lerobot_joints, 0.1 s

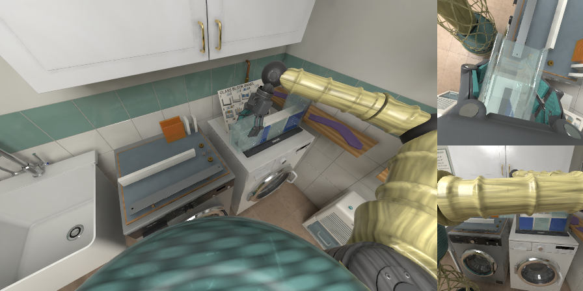R joints 90 62 100 120 -69 -86 -53, 599 -206 1160, -12 33 -94, 93 37 1, 80. Torso joints 748. Base. Head -8 48. Camera 129 -13 1594, 66 -9 -75, -14 -99 0
{"j1.pos": 90.3, "j2.pos": 62.0, "j3.pos": 99.7, "j4.pos": 119.9, "j5.pos": -69.0, "j6.pos": -85.9, "j7.pos": -52.8, "grip.pos": 71, "t1.pos": 747.7, "forward.pos": 0.0, "left.pos": 0.0, "turn_left.pos": 0.0, "pan.pos": -8.1, "tilt.pos": 48.2}

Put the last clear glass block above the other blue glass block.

{"j1.pos": 91.4, "j2.pos": 66.8, "j3.pos": 99.5, "j4.pos": 118.5, "j5.pos": -67.4, "j6.pos": -88.4, "j7.pos": -58.3, "grip.pos": 62, "t1.pos": 749.3, "forward.pos": 0.0, "left.pos": 0.0, "turn_left.pos": 0.0, "pan.pos": -8.1, "tilt.pos": 48.1}
